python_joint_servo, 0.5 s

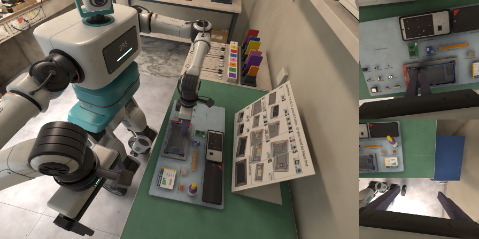R joints 45 84 -20 114 -83 115 -151, 338 -434 1014, 0 0 -100, 0 -100 0, 128. L joints 90 10 -99 94 -91 81 -86, 413 -16 849, 0 0 -100, 19 -98 0, 7. Torso joints 333. Base. Camera 530 -505 1505, -18 62 -77, 93 35 6
right.servo_j([0.788, 1.458, -0.341, 1.992, -1.454, 2.013, -2.633])
right.gripper.move(0.128)
left.servo_j([1.568, 0.178, -1.724, 1.634, -1.586, 1.419, -1.493])
left.gripper.move(0.007)
torso.move(0.333)
base.move(0.000, 0.000, 0.000)

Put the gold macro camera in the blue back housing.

left.servo_j([1.554, 0.175, -1.734, 1.628, -1.600, 1.407, -1.494])
